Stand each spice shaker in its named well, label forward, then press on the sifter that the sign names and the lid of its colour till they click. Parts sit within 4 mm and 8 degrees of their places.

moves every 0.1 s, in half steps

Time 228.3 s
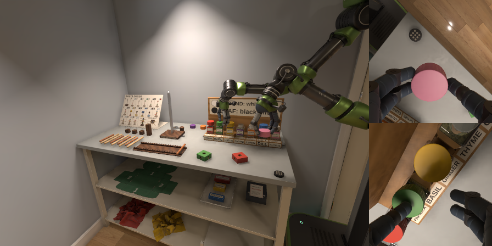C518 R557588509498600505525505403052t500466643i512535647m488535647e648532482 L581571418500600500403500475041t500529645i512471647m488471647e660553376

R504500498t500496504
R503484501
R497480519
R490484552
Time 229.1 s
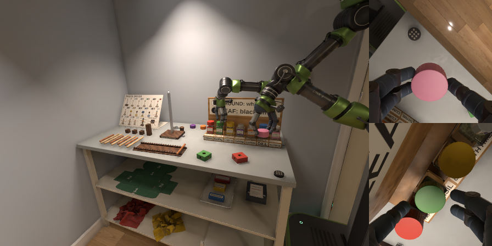C518 R555586518500600500526500403055t500463646i512535647m488535647e645529487 L580571418500600500403500475041t500529645i512471647m488471647e660553376

R503536501t500506499i500495500m500495500
R502526499
Rt500505500i500494500m500494500
Rt500505500i500494500m500494500
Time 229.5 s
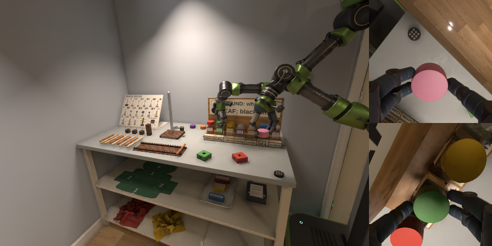C518 R555591518500600500526500403045t500468645i512531647m488530647e645529487 L580571418500600500403500475041t500529645i512471647m488471647e660553376

Rt500505500i500494500m500494500
Rt500502500i500499500m500494500
Rt500503499i500497499m500497499
R503500501t500506498i500495498m500496498
hold
Rt500507499i500495499m500495499
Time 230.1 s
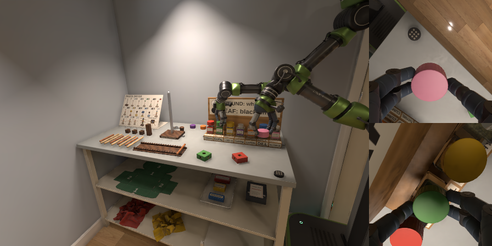C518 R555591518500600500526500403040t500471645i512528647m488528646e645529487 L580571418500600500403500475041t500529645i512471647m488471647e660553376

R504492498t500506499
R504480498i500494499
R502474499
hold
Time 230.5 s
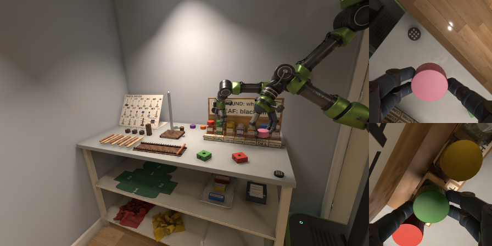C518 R555589518500600500525500403040t500471645i512528647m488528647e645529487 L580571418500600500403500475041t500529645i512471647m488471647e660553376

R503488501
hold
hold
hold
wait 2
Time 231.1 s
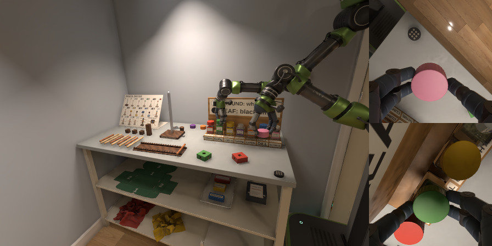C518 R555588518500600500526500403040t500471645i512528647m488528647e645529487 L580571418500600500403500475041t500529645i512471647m488471647e660553376

R503508497
R503518497t500504499i500496499m500496499
R503520497t500501500i500499500m500499500
R502512499t500499500i500501500m500501500
